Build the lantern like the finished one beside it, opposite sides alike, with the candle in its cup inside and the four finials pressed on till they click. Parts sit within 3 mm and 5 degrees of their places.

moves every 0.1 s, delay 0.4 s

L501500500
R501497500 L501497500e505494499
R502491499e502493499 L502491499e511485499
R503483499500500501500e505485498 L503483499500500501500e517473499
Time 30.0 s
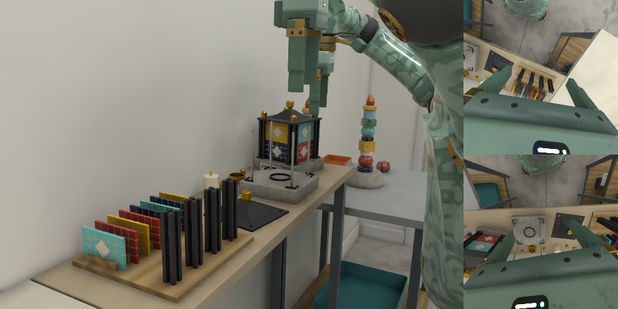C514 R548533495501600500467500405110e586488555 L527511413499600500468500405110e544484349

R503477499e506479496 L503478499e523463500
R502472500e507475495 L505471499501500501500e525460500
R501472500e507475494 L508467498501500502500e521466498
R500476500e506476495 L509469497501500503500e515473497
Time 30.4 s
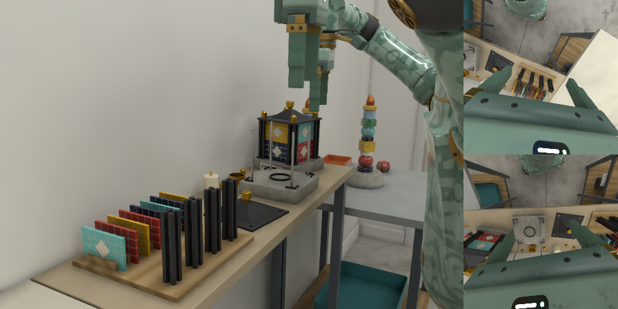C514 R548531495501600500467500405110e587487555 L527509413500600500468500405110e546481349

R500479500e505478496 L509472497501500503500e512476496
R500480500e505478496 L508474497e511477496
R500479500e505478496 L508474497501499502500e510477496
R500479500e505478496 L509473497501500502500e510477496
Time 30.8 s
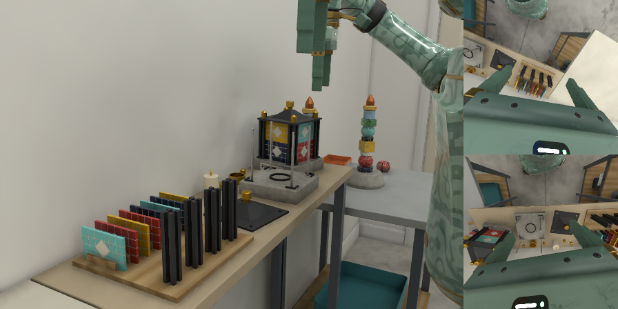C514 R549519495500600500467500405110e590477553 L530496412497600501468500405110e556466348

R500479500e504478496 L508472497501500502500e510477496
R500478500e504478496 L508471497501500502500e510476497
R500479500e504478496 L508473497500500502500e509476497
R499482501e503479497 L507477498500500502500e507478496
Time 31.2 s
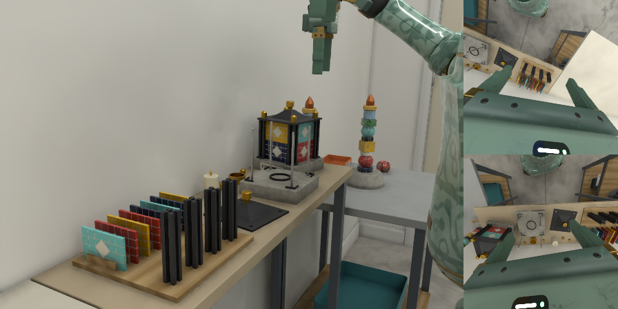C514 R549511495500600500467500405110e592468551 L533485411494600502468500405110e560456347

R499489501e501485498 L505486499e504484497
R499496500500500499500 Le502493498
R500500500
hold
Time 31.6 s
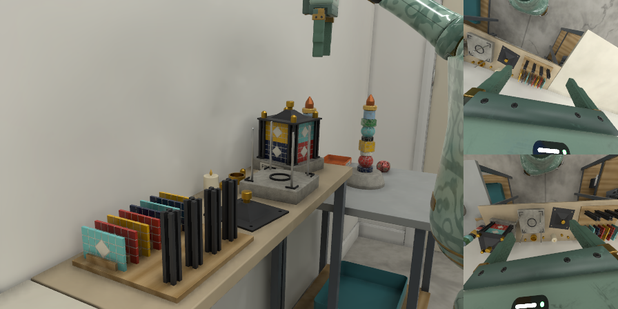C514 R549502495500600500467500405110e594458550 L537474410491600503468500405110e565446345

hold
hold
B501500499
B504499495
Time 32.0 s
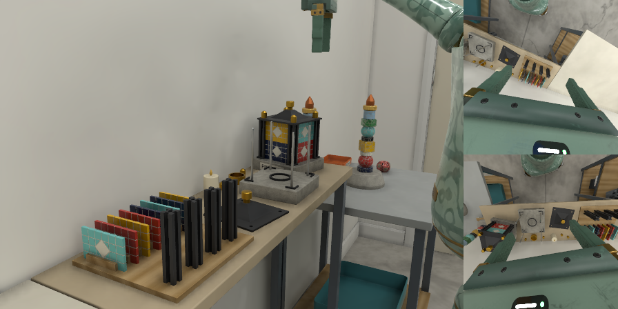C514 R548501495501600500467501405110e594455549 L537472410491600503468500405110e566442345

B508498487
B514497479
B519495472
B523494467
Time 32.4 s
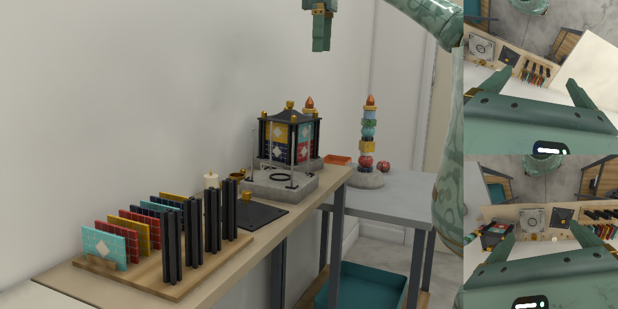C514 R548500495501600500467501406110e594455549 L537471410490599503468500405110e565442345

R499500501 B525494463
B527494461
B527493461
L500499500 B525493463
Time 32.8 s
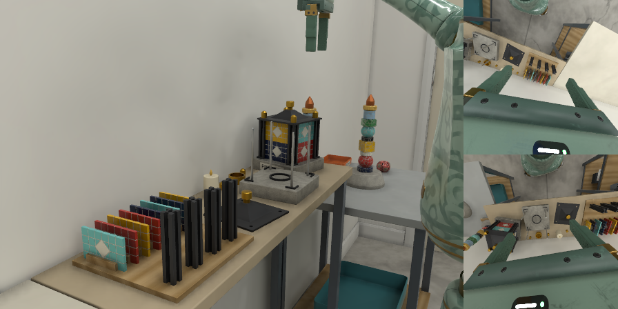C514 R547500504501600500461501408110e596455554 L530471420491599504462500408110e556442352

B522494466
B519495472
B514497479
B509498487
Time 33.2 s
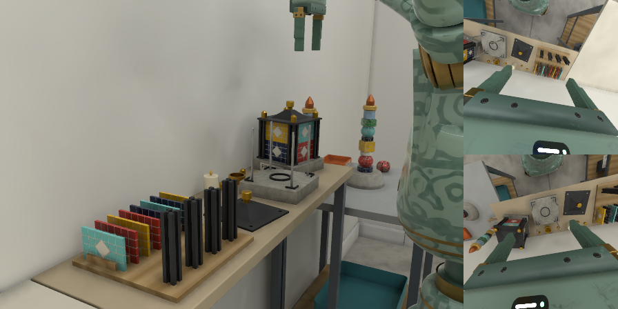C514 R545500520501600500451501413110e599455564 L519472438491600505452500412110e537442367

hold
hold
hold
hold
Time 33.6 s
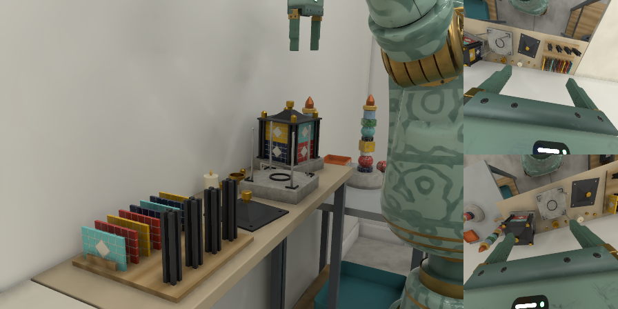C514 R545501531501600500445500417110e603455571 L513471452492600505445500416110e525442380

hold
hold
hold
R500500500500500500460
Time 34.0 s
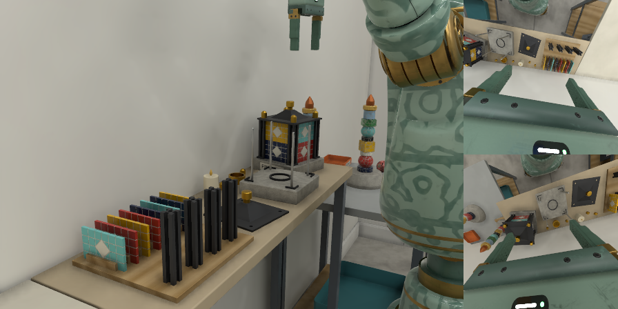C514 R545500531501600500444500417110e603455572 L513471452492599506445500417110e523442382

R497506500500500500460 L499502498500498500500
R492513502501500501460 L496504496500495499500e494506498
R484524503501500502489 L492508493500491499500e490512496
R478533504501500502500 L489512489500488499500e488516494
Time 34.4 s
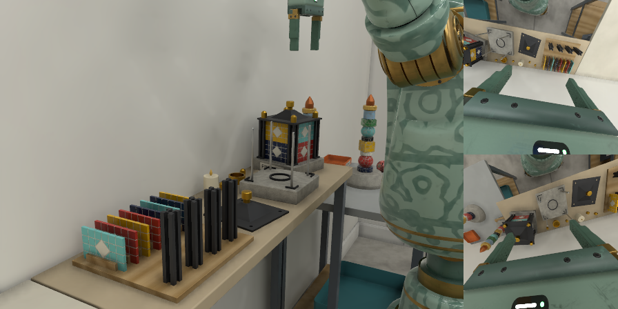C514 R545500532501600500444500417110e603455572 L513471452492599506445500417110e523442382

R474540505501500502500 L487515487499485498500e487519492
R472542506502500503500 L485516486499483498500e487520491
R472544506502500503500 L485516485499482498500e489519491
R471544506502500503500 L485516485500482498500
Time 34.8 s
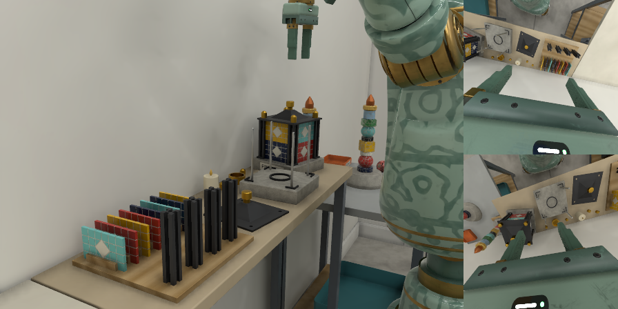C514 R540508533500600501444500417066e601458573 L510474450492600505453501412110e521445381

R471545506502500503500 L485516485500481498500
R471545506501500504500 L485517485499481498500e494518490
R471544506501500504500 L485517485499482498500e493519491
R471545506502500503500 L485517485499482499500e495518491
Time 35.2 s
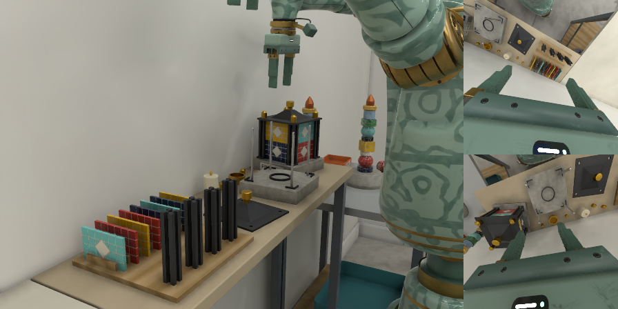C514 R529526535497600503444501417066e592467572 L504481444495600503476501403110e516453377

R472545505502500503500 L485516485499482499500
R473545505502500503500 L486515486500483498500
R476547506502500503500 L488513488500486498500
R481548505501500503500 L491510491499489499500
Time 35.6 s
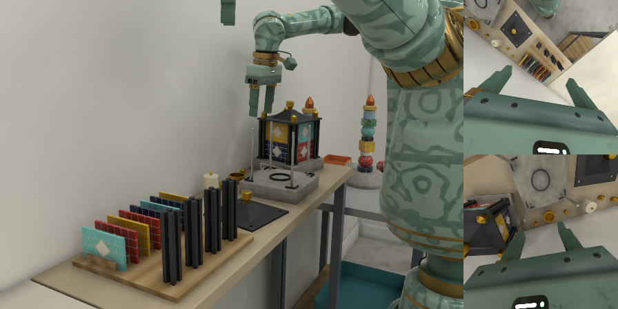C514 R516545537493600505444500417066e584478570 L497488438497600501503501400110e514460373

R488545503 L495506494499493500500
R493538502 L498503497500496500500
R497526501
R499515501501500501500
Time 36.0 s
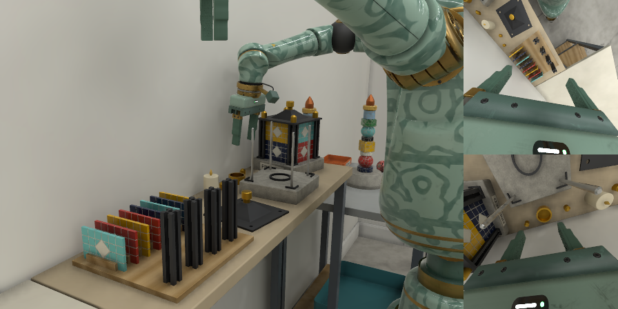C514 R506565539490599507444501417066e576491564 L492494432500600501526501403110e513466369

R500506500
hold
hold
hold
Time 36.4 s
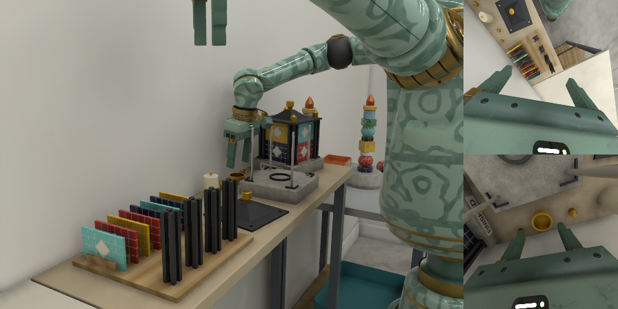C514 R503579540489599507444500417066e573501561 L490495431500600500531500405110e513468368

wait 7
L501499500
hold
hold
R500505499
R499510498
R499516498
R498518499
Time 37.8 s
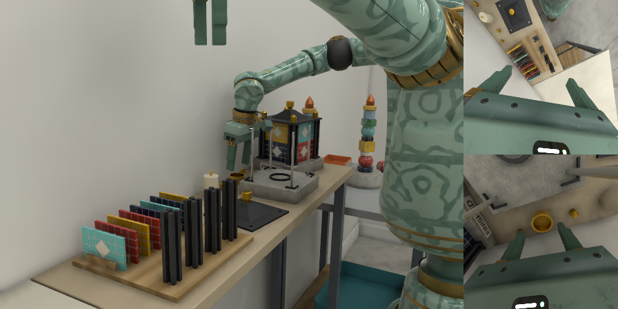C514 R503580540489599508444500417066e573502561 L491495431500600500531500405110e513468368

R499516500
R500511500500500500500
R501506499
hold
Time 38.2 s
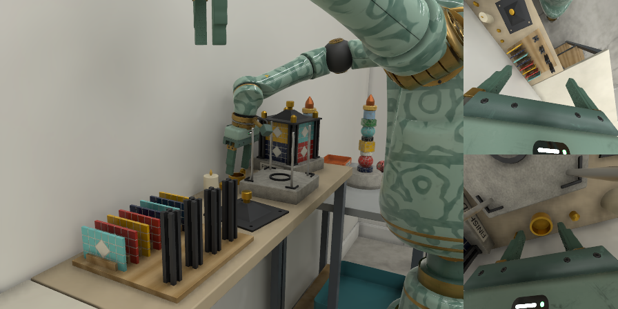C514 R503584539489599508445500417066e572505559 L491495431500600500531500405110e513468368

hold
hold
hold
hold
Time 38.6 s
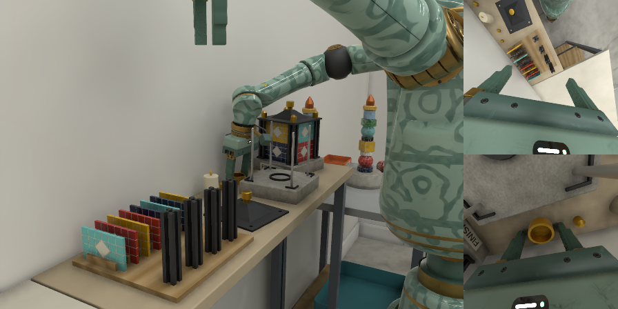C514 R502589539489599508444500417066e572508558 L491495431500600500531500405110e513468368

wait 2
R501499500500500500460
R501499500500500500460
R500499500500500500460
R500499500500500500490
R500495500500500500490
R501487500500500500490
R501475500
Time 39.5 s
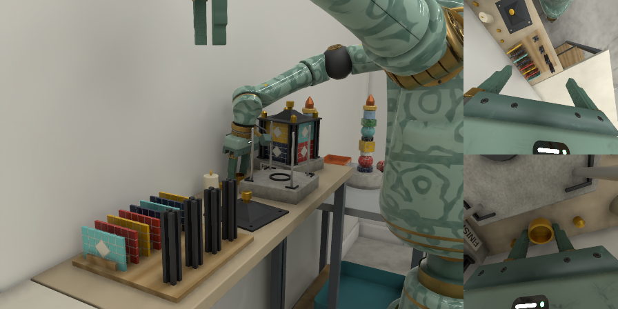C514 R502589539489599508444500417047e572508558 L491495431500600500531500405110e513468368

R501464499
R503456498500498500500
R507454495500496500500
R514454491500492500500e511473513
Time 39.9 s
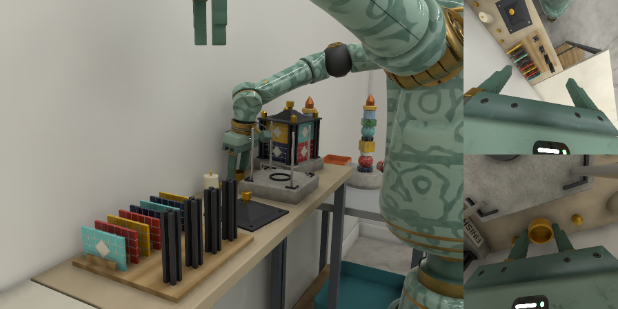C514 R502586539489599508444500417047e572507558 L490495431500600500531500405110e513468368

R522455487500488500500
R528460483500484499500
R532467481500481499500
R533472479500480499500
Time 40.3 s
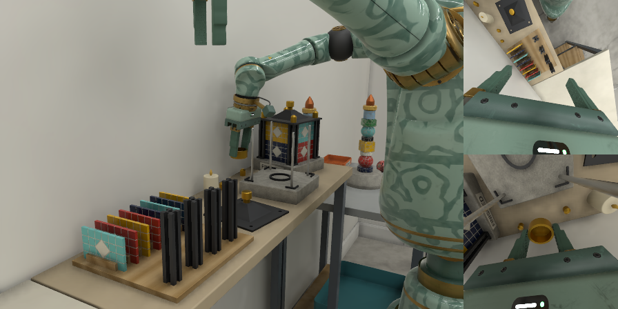C514 R504568538488599508448500415047e574496562 L490495431500600500531500405110e513468368

R533474478499480500500
R532477479499481500500
R530479482500483499500
R523486486500487499500
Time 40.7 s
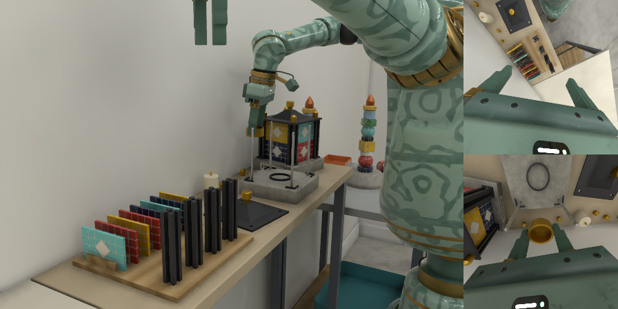C514 R516552531486599505470500405047e580485568 L491495431500600500531500405110e513468368

R514496491500492499500
R506502496500496500500
R502502498500498500500
R501500499
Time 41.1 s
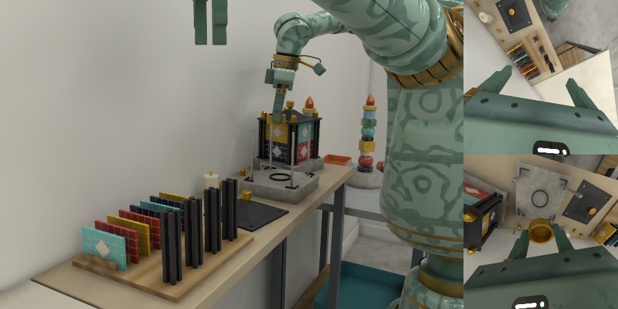C514 R528543523486599501495500400047e587477572 L491495431500600500531500405110e513468368

hold
hold
hold
hold
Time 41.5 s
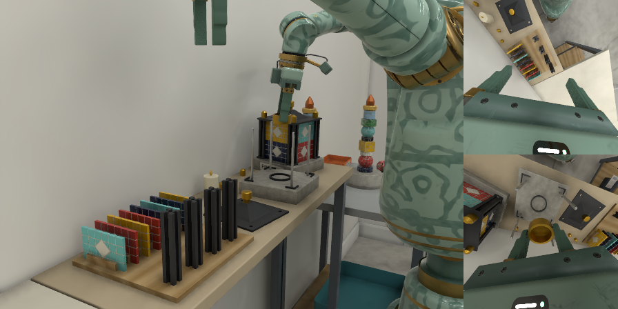C514 R531543522486599500500500400047e588476573 L491495431500600500531500405110e513468368

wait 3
R501506501
R501515502500500499500
R501527502
R501537501
R501545500
R500548500
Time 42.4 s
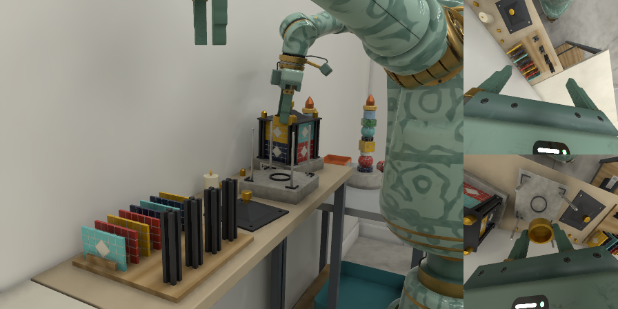C514 R531545522486599500500500400047e588477573 L491495431500600500531500405110e513468368

R500544500
R501537500
R501525500
R501514500
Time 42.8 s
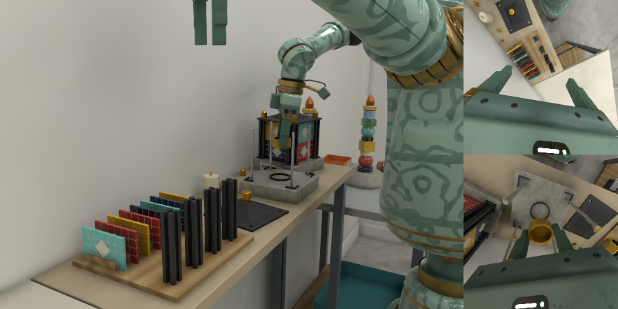C514 R531561522487599500500500400047e586485573 L491495431500600500531500405110e513468368

R501505500
hold
hold
hold
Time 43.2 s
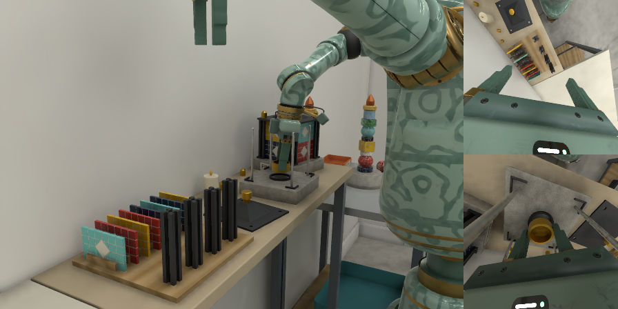C514 R531575522487599500500500400047e583495573 L491495431500600500531500405110e513468368

hold
hold
hold
R500500499
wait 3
R500500500
R500502500
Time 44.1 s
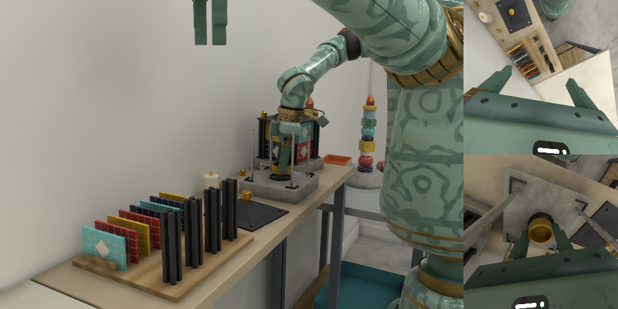C514 R531576522487599500500500400047e583496572 L491495431500600500531500405110e513468368

R500504499
R500505499
R500505499
R501506500
R501504500
